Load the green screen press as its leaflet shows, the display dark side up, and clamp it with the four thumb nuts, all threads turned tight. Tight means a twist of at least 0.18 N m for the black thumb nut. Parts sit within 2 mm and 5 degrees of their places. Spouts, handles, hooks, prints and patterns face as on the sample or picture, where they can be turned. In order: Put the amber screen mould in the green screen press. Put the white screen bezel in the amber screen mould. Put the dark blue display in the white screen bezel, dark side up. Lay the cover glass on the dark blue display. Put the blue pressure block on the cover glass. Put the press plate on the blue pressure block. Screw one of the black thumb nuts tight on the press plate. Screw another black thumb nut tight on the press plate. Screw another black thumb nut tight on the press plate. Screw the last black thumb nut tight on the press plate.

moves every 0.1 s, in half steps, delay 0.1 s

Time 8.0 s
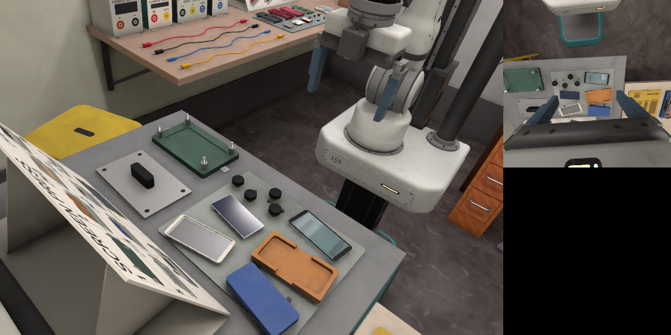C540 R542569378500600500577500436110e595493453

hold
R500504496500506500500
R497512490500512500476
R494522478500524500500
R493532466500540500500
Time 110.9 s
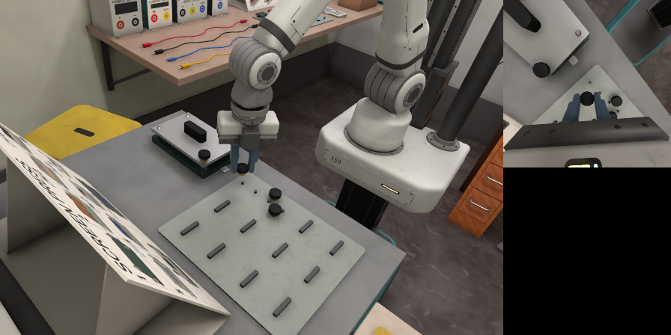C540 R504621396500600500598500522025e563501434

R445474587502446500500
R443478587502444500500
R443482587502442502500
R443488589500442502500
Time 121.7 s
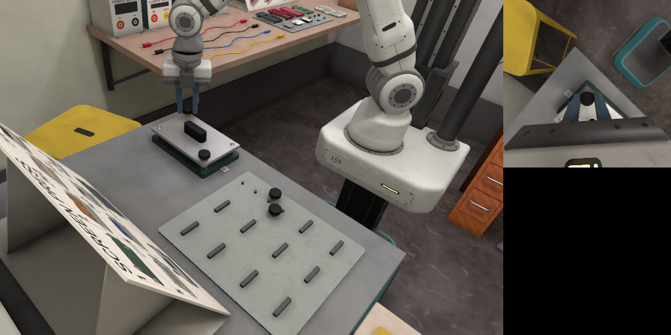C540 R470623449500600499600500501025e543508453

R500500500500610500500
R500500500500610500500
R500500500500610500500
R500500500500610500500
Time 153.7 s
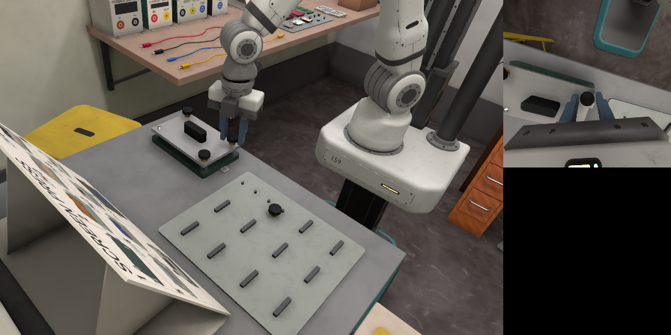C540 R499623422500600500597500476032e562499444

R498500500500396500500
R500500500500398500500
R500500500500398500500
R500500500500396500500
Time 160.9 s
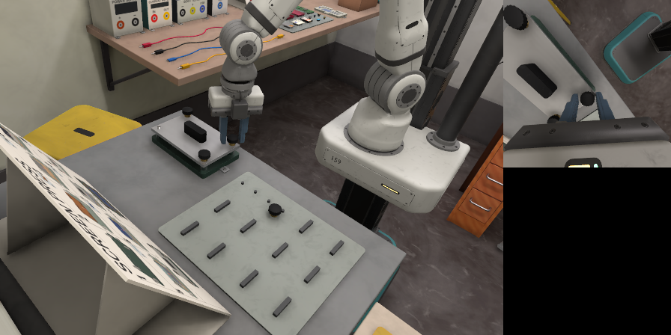C540 R499624422500600500594500534032e561500444

R500498502500396500500
R500498500500396500500
R500500500500396500500
R500500500500400500500
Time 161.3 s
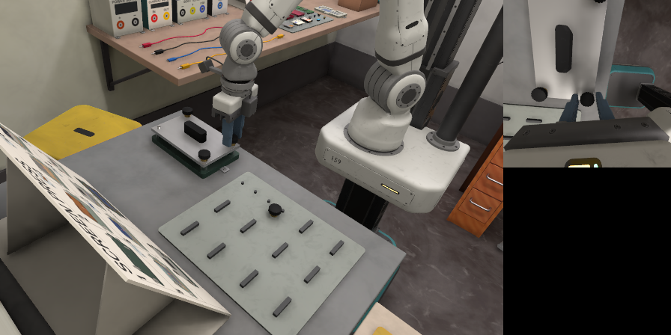C540 R499623422500600500542500591032e562499444

R500500500500418500500
R500500500500442500485
R502500500500470500500
R500500500500498500500
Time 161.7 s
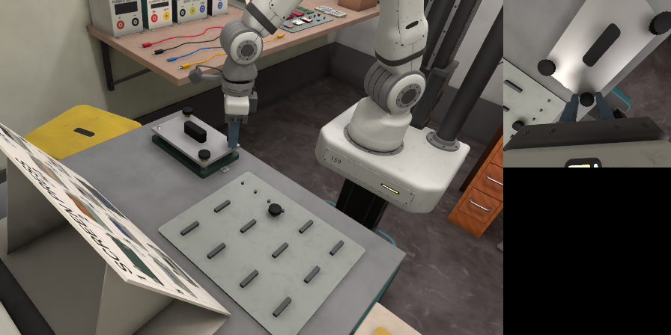C540 R499624422500600500489500599028e562499444

R500500500500526500500
R500500500500548500500
R500500500498576500500
R500500500498600500500
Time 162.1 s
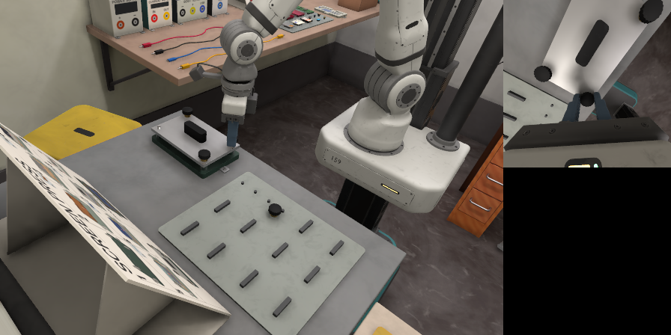C540 R499624422500600500514500599025e562499444

R500500500500608500500
R500500500500610500500
R500500500500610500500
R500500500500610500500
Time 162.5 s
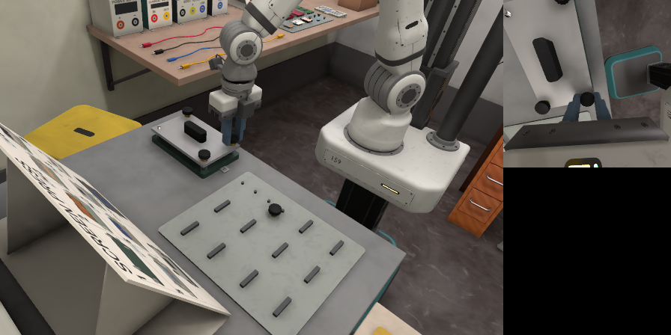C540 R499624422500600500582499557025e561499444

R500500500500610500500
R500500500500610500500
R500500500500610502500
R500500500500610502500
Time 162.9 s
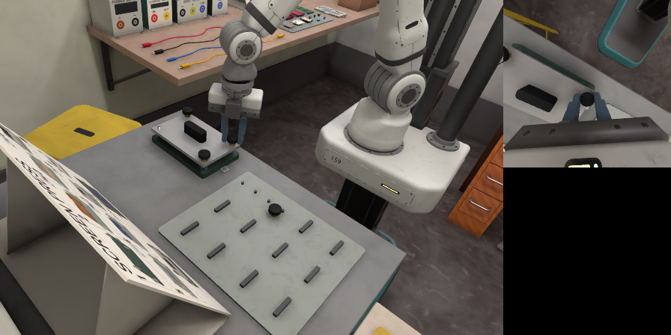C540 R499624422501600500598499478025e561500444

R500500500500610500500
R498500500500610500500
R498500500500610500500
R498500500500612500500
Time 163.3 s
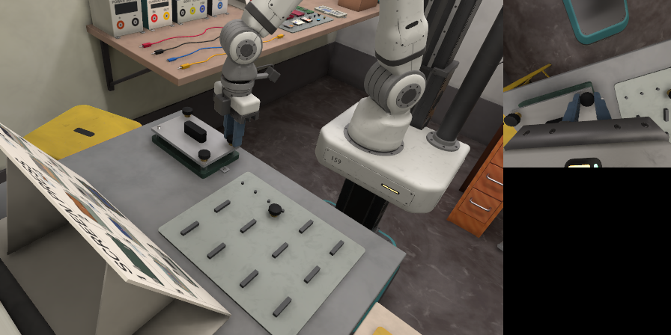C540 R500624422501600500550499413025e561499444

R498500500500612500500
R498500500500610500500
R498500500500610500500
R498500500500610500500
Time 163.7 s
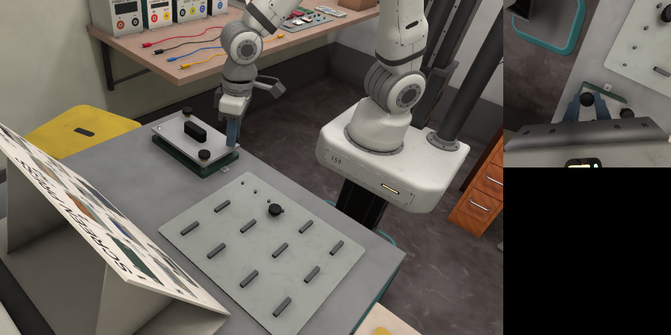C540 R500624422500600499469499405025e562499444

R498500500500610500500
R498500500500610500500
R498500500500610500500
R498500500500610500500
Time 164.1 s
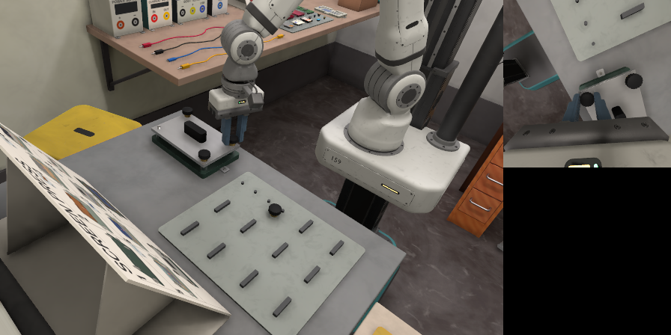C540 R499624422500600499409500459025e562499444

R498500502500610500500
R500500502500610500500
R500500502500610500500
R500500502500606500500
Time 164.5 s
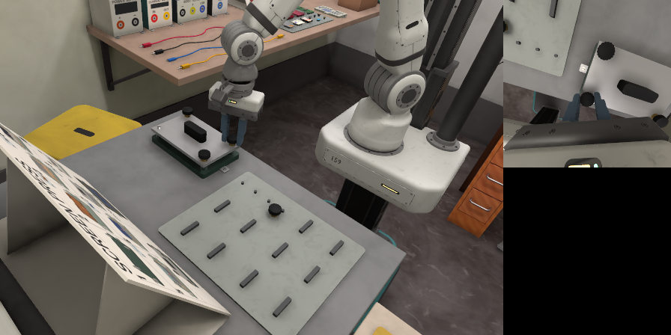C540 R499624422500600500408500540025e562499444

R500500500500586500500
R500500500500562500500
R500500500500534500500
hold
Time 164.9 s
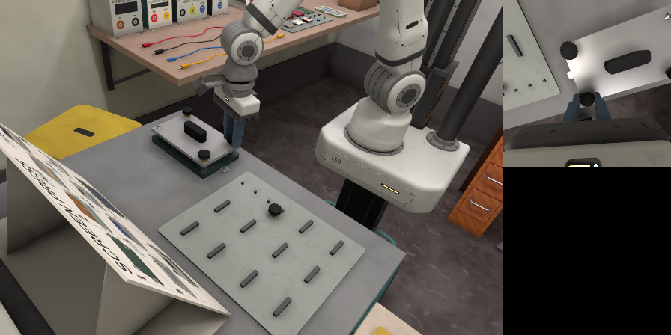C540 R499624422500600500445500584025e562499444

R500500500500502500500
hold
R500500500500500500510
R500500500500502500507
R500500500500500500500
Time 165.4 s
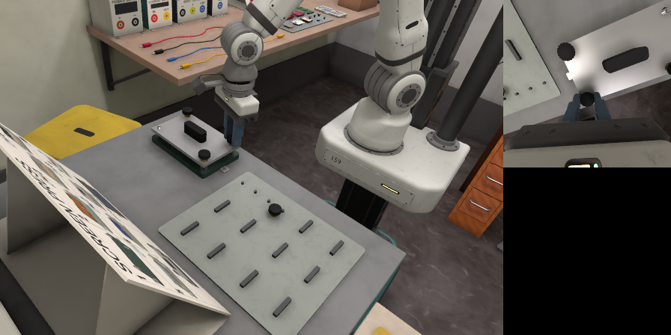C540 R499624422500600500447500585025e562499444

R500500500500480500500
R500500500500456500500
R500500500500430500500
R500500500500408500500
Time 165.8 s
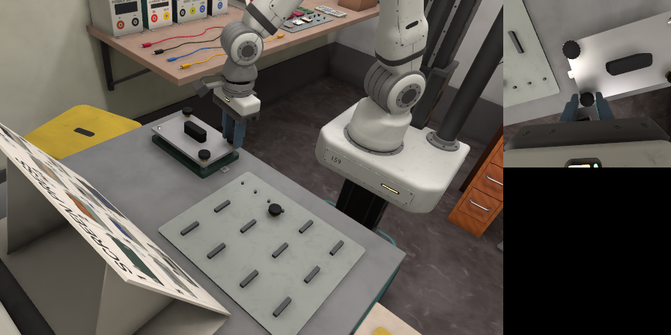C540 R499624422500600500435500576032e562499444

R500498500500400500500
R500498500500398500500
R500500500500398500500
R500500502500398498500
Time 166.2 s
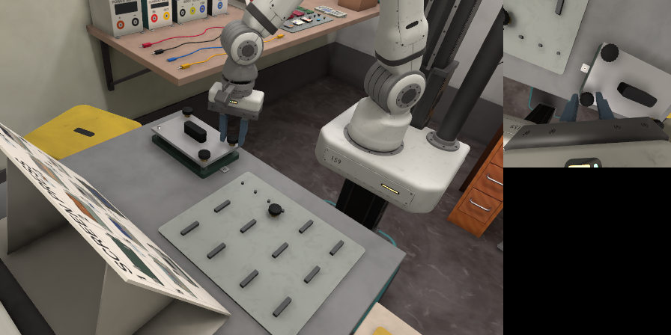C540 R499624422499600500401499513032e562499444

R500500502500398498500
R500500500500398500500
R500500500500396500500
R500500500500396500500
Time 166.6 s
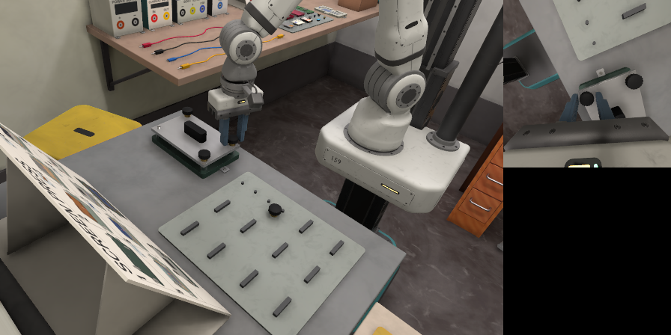C540 R499624422500600500420500440032e561500444

R500500500500398500500
R502500500500398500500
R502498500500398500500
R500498500500398500500
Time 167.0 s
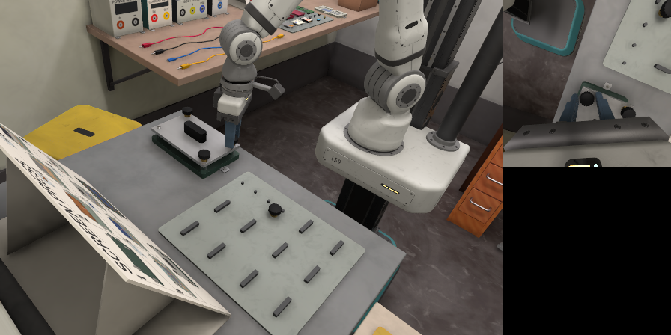C540 R499624422500600500485500401032e561500444

R500500500500398500500
R500500500500398500500
R500500500500398500500
R500500500500398500500
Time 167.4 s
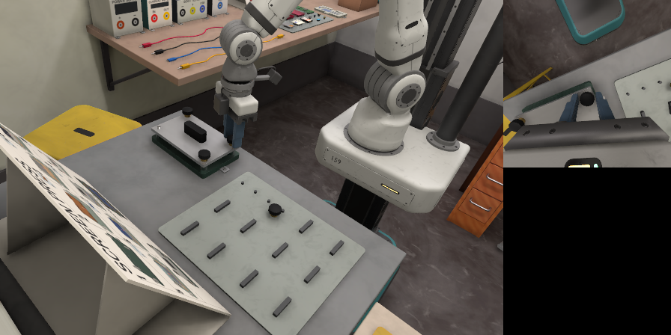C540 R499624422500600500558499419032e561500444

R500500500500398500500
R500500500500396500500
R500500500500396500500
R500500500500402500500
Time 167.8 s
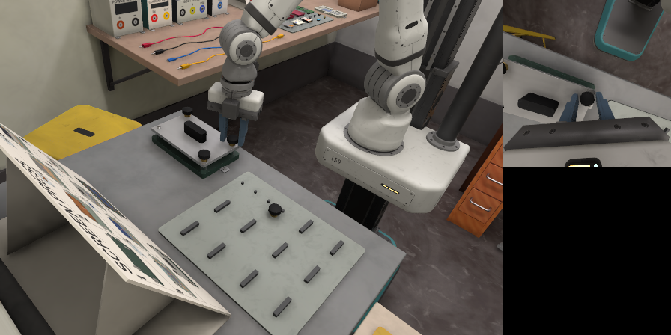C540 R499624422501600500599499483032e561500444

R500500500500420500500
R500498500500442500486
R500498500500470500500
R500500500500496502500
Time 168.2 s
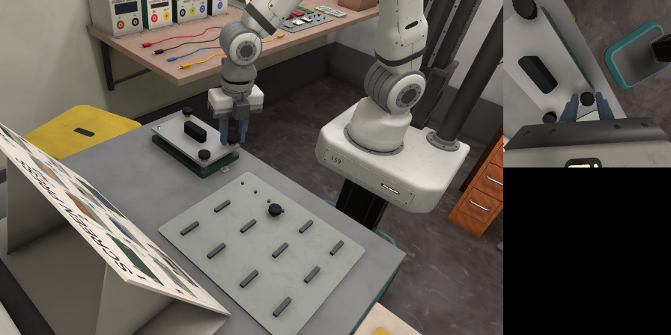C540 R499624422501600500591499542032e561500443

R500500500500524500500
R500500500500546500500
R500500500500572500500
R500500500500592500492
